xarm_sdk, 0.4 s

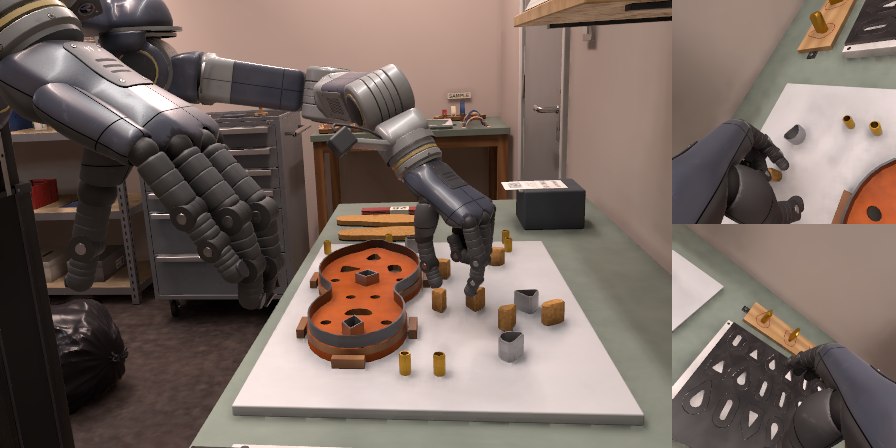R 418 -443 215, 0 0 -100, 100 0 0, 96, tips 15 -12 123, 21 106 124, 4 106 125, -13 107 122, -28 104 102. L 571 -57 75, 0 0 -100, -85 53 0, 19, tips 15 -24 124, 15 -71 125, 6 -44 72, -10 -40 64, -21 -39 59. Base. Camera 593 -780 331, -20 95 -24, 98 20 -6
right.set_servo_cartesian([417.9, -443.1, 214.6, -179.8, -0.1, 90.0])
right.set_gripper_position(850)
right.move_thumb(14.9, -12.0, 123.1)
right.move_index(21.1, 105.6, 124.2)
right.move_middle(3.9, 106.3, 125.3)
right.move_ring(-12.5, 106.7, 121.6)
right.move_little(-28.1, 104.3, 102.2)
left.set_servo_cartesian([571.2, -57.3, 75.1, 179.7, -0.1, -122.2])
left.set_gripper_position(166)
left.move_thumb(15.1, -23.7, 124.0)
left.move_index(15.2, -70.6, 125.5)
left.move_middle(6.4, -44.3, 71.6)
left.move_ring(-9.9, -39.7, 64.4)
left.move_little(-21.1, -38.9, 58.7)
base.move(0.0, 0.0, 0.0)

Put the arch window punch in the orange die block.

right.set_servo_cartesian([418.2, -443.0, 214.4, -179.8, -0.2, 90.0])
left.set_servo_cartesian([628.5, -112.5, 68.2, 180.0, -0.1, -117.6])
left.set_gripper_position(163)
left.move_thumb(15.2, -23.4, 124.1)
left.move_index(15.1, -69.9, 125.4)
left.move_middle(6.4, -44.2, 74.1)
left.move_ring(-10.0, -39.4, 64.9)
left.move_little(-21.4, -39.0, 59.4)
base.move(-0.2, 0.2, 0.0)
